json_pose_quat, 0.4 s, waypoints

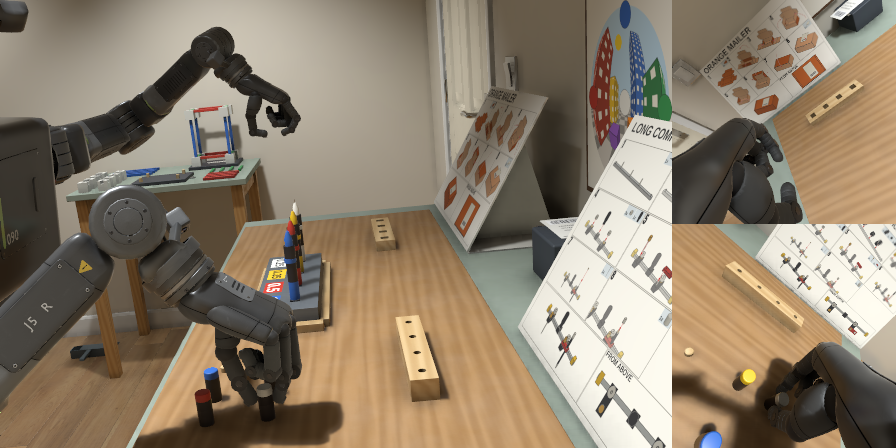R 478 -356 42, 1 0 -100, 100 0 1, 6, tips 15 31 124, 16 60 127, 6 44 75, -9 41 66, -22 39 59. L 443 417 215, 0 0 -100, -100 0 0, 15, tips 17 -26 107, 17 -68 108, 6 -43 74, -9 -40 66, -21 -39 59. Base. Camera 581 -996 371, -2 97 -24, 100 0 -10
{"right": {"position": [0.478, -0.356, 0.042], "rotation": [0.002, 0.707, 0.707, 0.002], "gripper": 0.006, "thumb": [0.015, 0.031, 0.124], "index": [0.016, 0.060, 0.127], "middle": [0.006, 0.044, 0.075], "ring": [-0.009, 0.041, 0.066], "little": [-0.022, 0.039, 0.059]}, "left": {"position": [0.443, 0.417, 0.215], "rotation": [0.000, -0.706, 0.708, -0.001], "gripper": 0.015, "thumb": [0.017, -0.026, 0.107], "index": [0.017, -0.068, 0.108], "middle": [0.006, -0.043, 0.074], "ring": [-0.009, -0.040, 0.066], "little": [-0.021, -0.039, 0.059]}, "base": [0.000, 0.000, 0.000]}

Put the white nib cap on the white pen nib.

{"right": {"position": [0.478, -0.356, 0.046], "gripper": 0.000, "thumb": [0.016, 0.037, 0.122], "index": [0.018, 0.049, 0.124], "middle": [0.006, 0.044, 0.072], "ring": [-0.010, 0.041, 0.063], "little": [-0.021, 0.039, 0.057]}}
